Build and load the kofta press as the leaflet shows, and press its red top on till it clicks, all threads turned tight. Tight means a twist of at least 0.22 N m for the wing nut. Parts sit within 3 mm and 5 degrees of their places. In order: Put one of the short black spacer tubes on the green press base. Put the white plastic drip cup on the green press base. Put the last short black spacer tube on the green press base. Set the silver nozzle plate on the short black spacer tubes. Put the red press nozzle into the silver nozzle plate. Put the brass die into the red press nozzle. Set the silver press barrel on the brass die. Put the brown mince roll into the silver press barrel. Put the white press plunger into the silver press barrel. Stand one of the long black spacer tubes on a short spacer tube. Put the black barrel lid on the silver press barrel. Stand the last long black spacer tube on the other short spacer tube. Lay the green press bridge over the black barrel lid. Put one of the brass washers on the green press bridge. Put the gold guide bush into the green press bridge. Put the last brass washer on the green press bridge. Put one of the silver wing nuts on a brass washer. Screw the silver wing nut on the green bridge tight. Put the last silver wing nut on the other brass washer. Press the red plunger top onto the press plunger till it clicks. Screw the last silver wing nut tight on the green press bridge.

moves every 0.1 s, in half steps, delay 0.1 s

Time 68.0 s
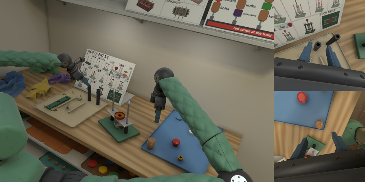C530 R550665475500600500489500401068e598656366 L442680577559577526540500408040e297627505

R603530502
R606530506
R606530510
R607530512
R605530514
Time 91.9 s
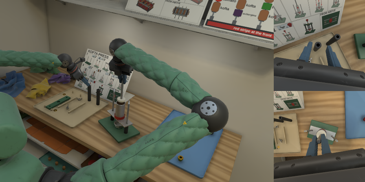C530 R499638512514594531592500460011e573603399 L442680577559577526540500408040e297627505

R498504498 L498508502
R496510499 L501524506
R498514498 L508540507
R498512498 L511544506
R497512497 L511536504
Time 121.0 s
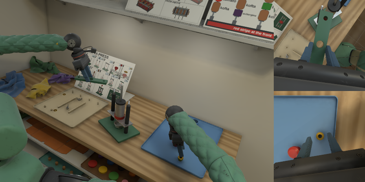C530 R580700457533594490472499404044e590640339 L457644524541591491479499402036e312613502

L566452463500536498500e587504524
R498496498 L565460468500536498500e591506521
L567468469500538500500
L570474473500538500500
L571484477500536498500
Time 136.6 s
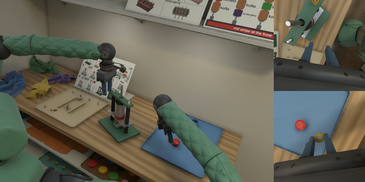C530 R563686466534594503508500400027e596651352 L477652502506600498458500409035e345603501

R440444527500468500500e478404521 L419532532500476502500e439514509
R429440532502464500500e475408528 L410542538500474502500e432520509
R428440534502464502500e474420530 L410548540500474502500e434522508
R430440534500462502500 L412552539500474502500e434524506
R428440534500460502500 L413552541500474502500e433524504
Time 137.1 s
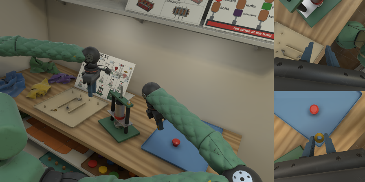C530 R546672474532594513538500407027e588627358 L455663512505600499479500402035e325606501

R426440535500462502500 L413552541500474502500e433526502
R426438535502462500500 L412554539500474502500e437528501
R424438535502462500500e472446541 L410554540500474502500e437530501
R426440535500462502500e479460545 L414554539500474502500e441530501
R428442534500462502500e477458546 L417556541500474502500e442532498
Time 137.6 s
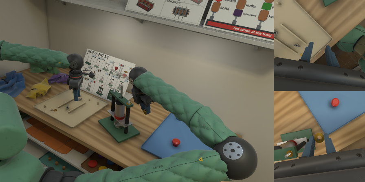C530 R527657484526594523568499426027e581611367 L432678523503600500503500400035e305613500

R428442534500462502500e470454543 L417556541498474502500e444532498
R423440533500462500500e469452546 L415556541500474502500
R423440533500462500500e467454546 L414556539500474502500
R425442533502462500500 L416556539500474502500
R425442533502462502500 L418556538500476502500
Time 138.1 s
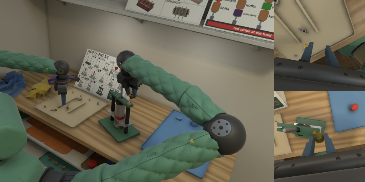C530 R508642493516594529589499454027e573599376 L410694535501600500527500404035e288621497

R437450528500468502500 L433546533500480502500
R453464520500476500500 L454532522500486502500
R473478510500486500500 L474516512500492502500
hold
hold
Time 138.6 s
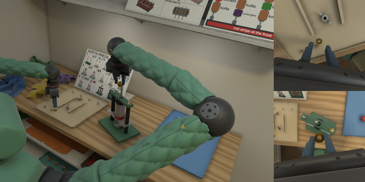C530 R495633499509594532597499475027e568593382 L397704541500600500540500408035e281626496

hold
R498496500 L498498498
R501498514 L498508498e508502507
R507500531502500500500 L500520498
R513502548 L500532498
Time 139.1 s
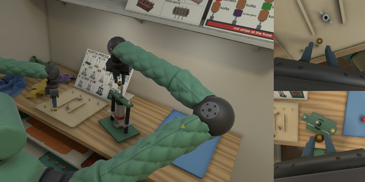C530 R496633501509594532597500475027e567593384 L397705541500600500540500408035e282626496

R513504552 L500542498
R508510539 L500536498
R502518518 L500522498
R498518502
R497518497 L497498497500500500484
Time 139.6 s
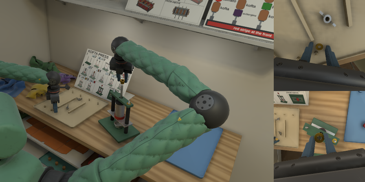C530 R499637511509594533597500475027e567593389 L398713541500600500540500408035e282629498

R500526498
R498540498
R498560498
R497572497
R499560496
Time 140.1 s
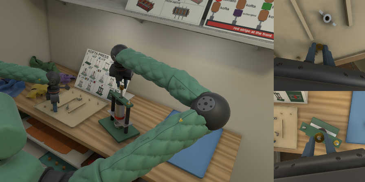C530 R499649511509594533597500475027e569596391 L398713541500600500540500408020e282629498

R497536497
R497522497
R498514498
R498506498
hold
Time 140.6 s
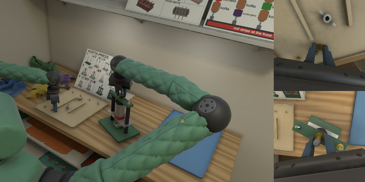C530 R499658511509594533597500475027e570598392 L398713541500600500540500408020e282629498

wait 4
R498496498 L498500500
hold
hold
hold
R498502498
R498508498
R498506498
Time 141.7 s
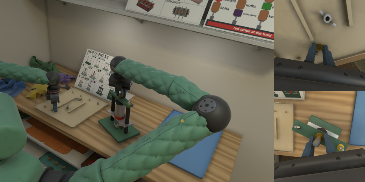C530 R498659511509594533597500475027e571598392 L398713541500600500540500408020e282629499

hold
hold
R498496498500500500511
hold
hold
hold
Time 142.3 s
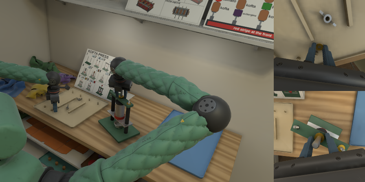C530 R499660511509594533597500475038e571598393 L398713541500600500540500408020e282629499

R498494498 L498498498
R498482498 L498484498
R496466493 L502464498
R493448467 L523440491502498500500e522472499
R493440440 L546424484e544462505
R516452421 L567418477500498500500e559458510
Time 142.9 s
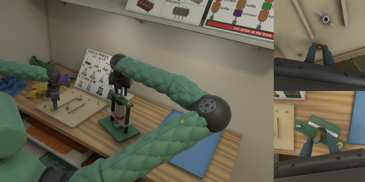C530 R498652507509594533597500475038e571598386 L401705540500600500541500409020e286623498

R543478417500502500522 L576420475e568460512
R568508428 L583426476500496500500
R581526441 L583426478500496500500
R587540457 L582430480
R588546463 L583430478500498500500e582466509
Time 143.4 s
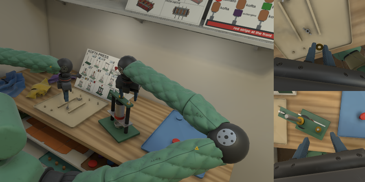C530 R513651489509594533597500474060e585618369 L422685535500600500543500410020e303613499

R587550469500502500500 L585432477500496500500e587464506
R588550471 L588432479e589468505
R589554475 L590436481500498498500e591474505
R588556481 L590440481500498498500e595476502
R585556486 L590444482500496500500
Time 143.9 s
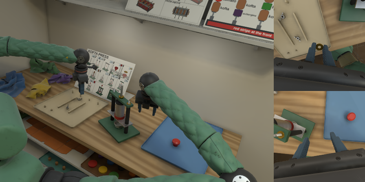C530 R537666481508594534596501474060e597655361 L446668529500600500545500411020e325603499

R586558490 L594442482
R585562494500502498500 L594448482500498500500
R584562498 L597452483500498498500
R581566505e495612497 L597458485500496498500e611492492
R578566510e490590494 L591470486
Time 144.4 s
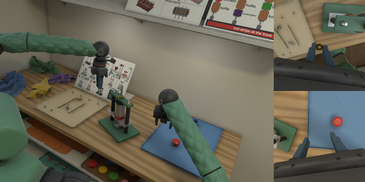C530 R560683480508594534596501473060e599693361 L472655525500600499547500412020e351598497

R574564513500502498500 L569482487502498500500
R569562516 L545492492
R550546516 L520496498
R531528512
R513510505
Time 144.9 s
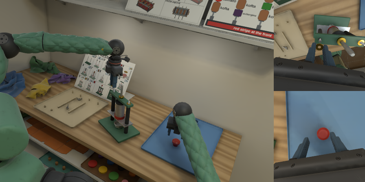C530 R577698484509594533596501472060e597707359 L486652524499600500549500413020e362598495

R504502499
hold
hold
L504504501
L509508504
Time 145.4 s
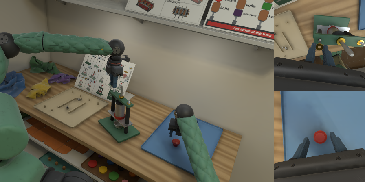C530 R579700485509594533596500472060e597708359 L486652524500600500549500413020e363598495

L507512503
L502514502
L498516498
L498514498
L498516498
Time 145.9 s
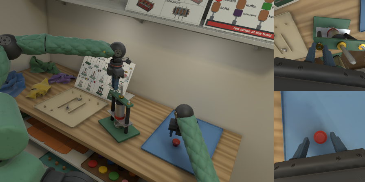C530 R579700485509594533596500472060e597708359 L488656525499600500549500413020e364600497

L498522498
L498520498
L498514498
hold
hold
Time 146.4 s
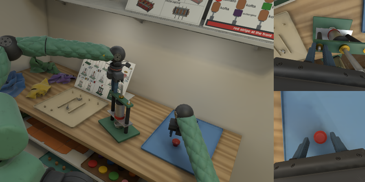C530 R579700485509594533596500472060e597708359 L488661525500600500549500413020e363601498

hold
L498500498500500500512
hold
hold
hold
L497490497
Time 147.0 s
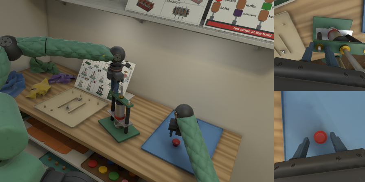C530 R579700485509594533596500472060e597708359 L488661525500600500549500413032e363601498

L497474497
L477460497500504500500
L442458498500510500500e463490498
L419478511500514500500
L410510536500518500500
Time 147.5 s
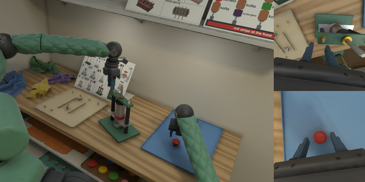C530 R578700485509594533596500472060e597708359 L478654525500600500543500410032e354599497

L416542555500518500500
L424554564500516500500
L430556562500516500500e455544530
L432558564500516500500e461546529
L432560566500516500500e461550529
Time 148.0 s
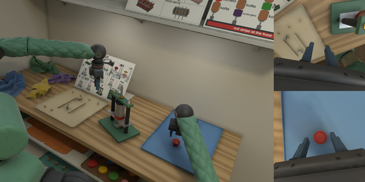C530 R579700485509594533596500472060e597709359 L458668542500600500529500404032e337609504

L432562566500514500500
L435562567500514500500
L435564567502516500500
L436566565502516500500
L438566565500514500500
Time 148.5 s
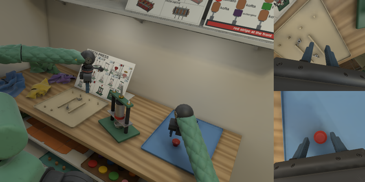C530 R578700485509594533596500472060e597709359 L441686560500600500515500401032e324622510

L440564564500514500500e480552519
L442566562500514500500e483550518
L450556552502512500500e487544515
L465540536502510500500
L478520521
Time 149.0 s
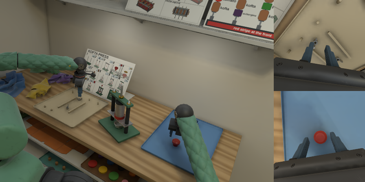C530 R578700485509594533596500472060e597709359 L428702575500600500503500400032e317633513

hold
hold
hold
hold
L498508498
L498518498
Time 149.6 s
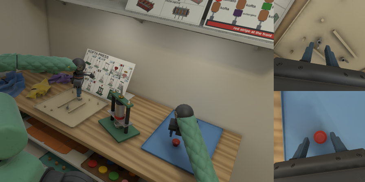C530 R578700485509594533596500472060e597709359 L427703576500600500502500400032e317634514

L498532498
L500538500
L498532498
L498518498
L498506498
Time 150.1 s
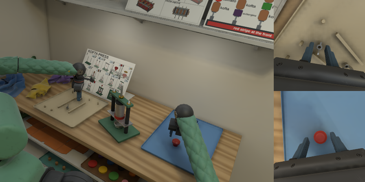C530 R579700485509594533596500472060e597709359 L427712576500600500502500400032e317638515

hold
R498496498
L498496498500500500477
hold
hold
L500498498
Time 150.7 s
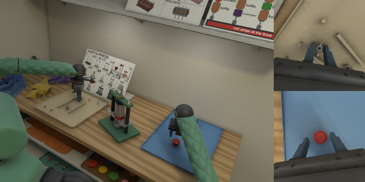C530 R578700485509594533596500472060e597709359 L427712576500600500502500400016e317638515

hold
hold
L498498498500500500493
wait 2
L498480498
L501462496
L515442474500496500500e517474494
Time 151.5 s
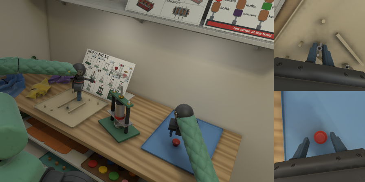C530 R578700485509594533596500472060e597709359 L428709576500600500502500400016e317637515

L530434450500492500500e525464493
L543430435500492500500e531462491
L548434428500492500500e533464491
L551436423500490500500e537462490
L552436419500488500500e539462490
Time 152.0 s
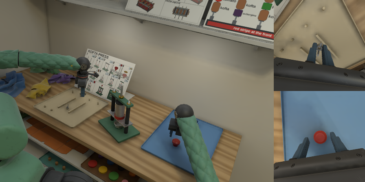C530 R579700485509594533596500472060e597709359 L439692560500600501510501401016e322624511

L551438422500488500500e543462489
L552438421498490498500e545464488
L555440423498490498500e548464487
L556442420500490500500
L558442420500490500500
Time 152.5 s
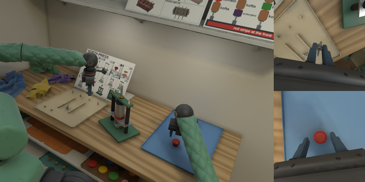C530 R578700485509594533596500472060e597709359 L454677539500600500520500402016e331612506

L557444422500490500500
L557448422500490500500
L560448419500490500500
L561450421500490498500e567466477
L565452421500490498500e570466475
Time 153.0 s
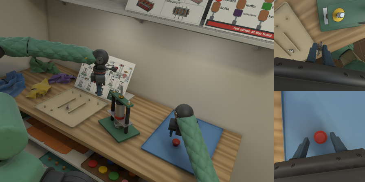C530 R578700485509594533596500472060e597708359 L470664519500600500529500404016e345602500

L567452422500490500500e576470473
L570458427500490500500e580476474
L577460432500488500500e589480475
L585464439500488500500e596484473
L588474454500488498500e601496474
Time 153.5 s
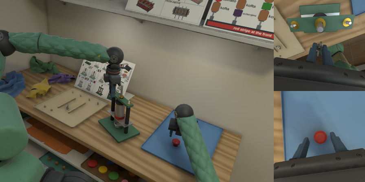C530 R579700485509594533596500472060e597708359 L491653500499600500539501408016e364593491

L591482468500490498500e603504476
L570490483500492498500
L545494492
L520496498
hold
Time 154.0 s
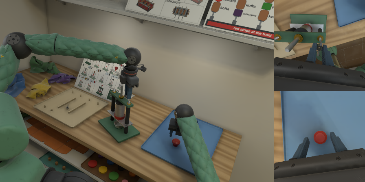C530 R578700485509594533596500472060e597708359 L507651496500600500544500410016e380593487

hold
hold
L505504503502498502500
L510510506
L507516505500500502500
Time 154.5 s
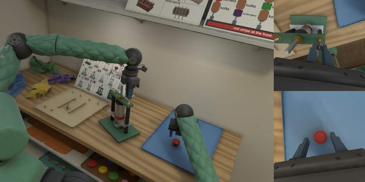C530 R579700485509594533596500472060e597708359 L509652497499600501545501411016e382594487

L500516502
L496516499
L496514499
L498514498
L498512498
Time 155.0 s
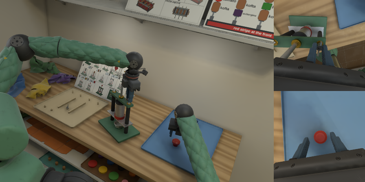C530 R578700485509594533596500472060e597708359 L509657497499600500545501411016e383596488

L498508498
hold
hold
L498498500500500500525
hold
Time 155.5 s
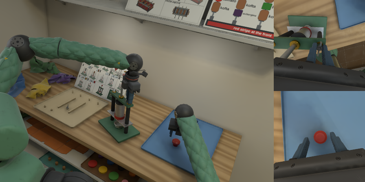C530 R578700485509594533596500472060e597708359 L509659497499600500545501411022e383596489

hold
L497496497
L501496496
L520496496
L538498494500500498500
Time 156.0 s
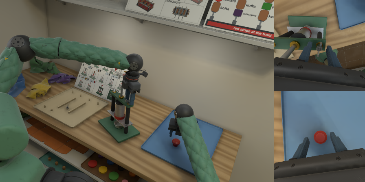C530 R578699485509594533596500472060e597708359 L511658497499600500545501411041e385596488

L540498485
L532498477
L514496470
L500496463
L483496461
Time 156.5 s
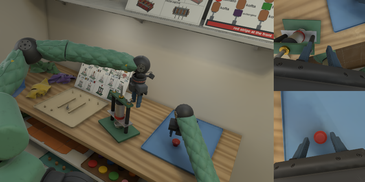C530 R578700485509594533596500472060e597708359 L518659491499600500545500411041e391597486

L472498465e489492496
L460498476
L456496487
L456496503
L465498516
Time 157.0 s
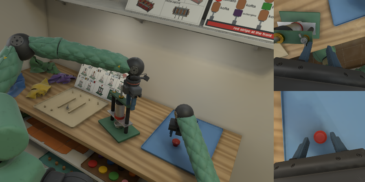C530 R578700485509594533596500472060e597708359 L509659487500600500545500410041e382593486

L480498529
L493498534
L510498535
L523498532
L535498521
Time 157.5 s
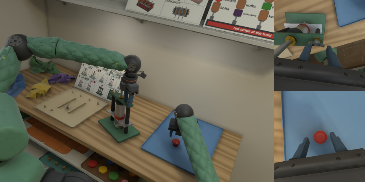C530 R578700485509594533596500472060e597708359 L509659495500600500545500411041e382596489

L541498510
L540498495
L530498479
L514496468
L502496461e516496488
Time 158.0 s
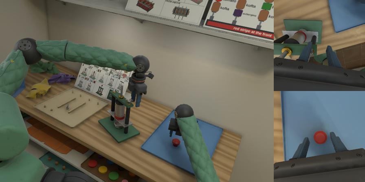C530 R578700485509594533596500472060e597708359 L518659493499600500545500411041e391598487

L485496460
L472496463
L458496476
L454496487
L456496503
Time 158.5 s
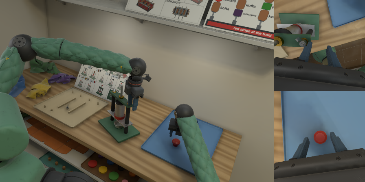C530 R578700485509594533596500472060e597708359 L511659486500600500544500410041e384594486

L465498516
L479498527
L493498534
L510498537
L524498534
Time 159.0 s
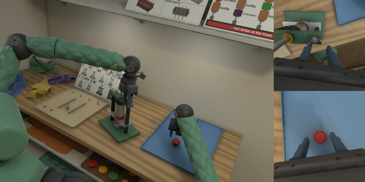C530 R578700485509594533596500472060e597708359 L507659493500600500545500410041e381596489

L535498521
L541498510
L540498493
L532498479e546508486
L516496468502500498500
